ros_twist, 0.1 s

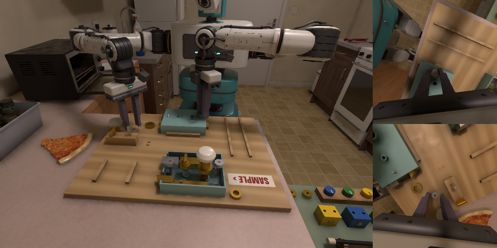R 428 -221 951, 0 0 -100, 87 -49 0, 34. L 331 16 975, 0 0 -100, 79 62 0, 27. Base. Camera 968 95 1331, -83 -18 -53, -22 98 0

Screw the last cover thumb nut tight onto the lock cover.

right_twist: {linear: {x: 0.000, y: 0.000, z: 0.000}, angular: {x: 0.00, y: 0.00, z: 0.00}}
right_gripper: {position: 0.034}
left_twist: {linear: {x: 0.000, y: 0.000, z: 0.000}, angular: {x: 0.00, y: 0.00, z: 2.03}}
left_gripper: {position: 0.027}
cmd_vel: {linear: {x: 0.000, y: 0.000}, angular: {z: 0.00}}
